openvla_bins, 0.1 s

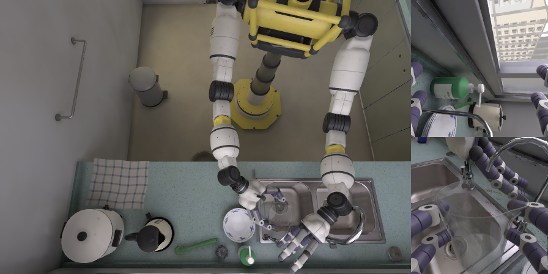R 362 397 1201, 74 62 27, -56 78 -27, 104, tips 30 -66 235, 29 63 234, -29 61 234, -29 -64 234. L 373 543 1058, -71 71 4, -26 -21 -94, 202, tips 29 117 235, 29 -117 235, -29 -117 235, -29 117 235. Camera 1389, -1 -29 -96

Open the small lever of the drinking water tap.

129 131 127 128 128 128 112 128 128 128 128 128 128 128 128 128 128 128 128 128 128 128 128 128 128 255 128 128 128 128 128 128 128 128 128 128 128 128
